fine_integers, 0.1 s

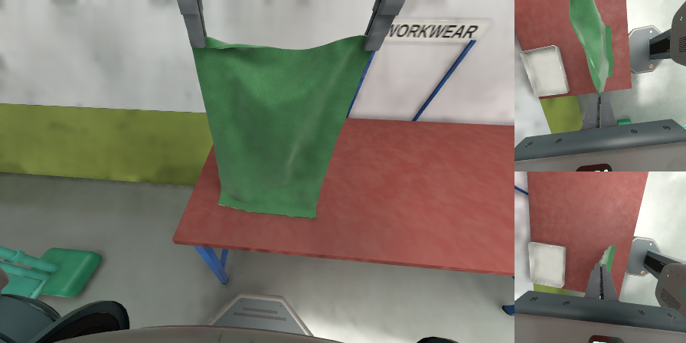R 493 -150 462, 9 0 -100, -100 1 -9, 3. L 496 140 461, 8 0 -100, -100 1 -8, 4. Base. Head 5 47. Camera 134 7 521, 68 6 -73, 8 -100 0
49306,-14995,46205,-21663,21852,-903,314,49554,13955,46079,-21673,21917,-846,442,0,0,0,847,8189

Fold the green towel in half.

52137,-14968,44432,-21642,21825,-968,339,52381,13922,44365,-21646,21878,-900,359,-2,2,0,840,8188
